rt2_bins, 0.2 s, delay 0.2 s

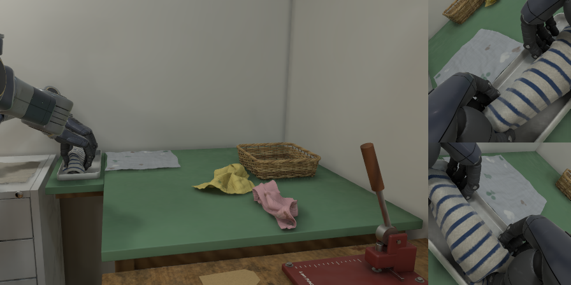R 437 328 22, 6 7 -100, 100 -7 6, 26, tips 15 28 124, 21 72 126, 4 66 124, -12 63 122, -28 65 109. L 493 449 23, -2 -9 -100, -72 69 -5, 35, tips 17 -24 124, 20 -76 125, 4 -71 125, -13 -68 122, -28 -70 109. Base. Camera 2 -941 385, 60 77 -21, 79 -62 2

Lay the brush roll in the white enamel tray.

0 128 128 127 128 128 128 225 128 128 128 128 128 128 128 128 128 128 128 128 128 128 128 128 128 127 128 128 128 202 128 128 128 128 128 128 128 128 128 128 128 128 128 128 128 128 128 128
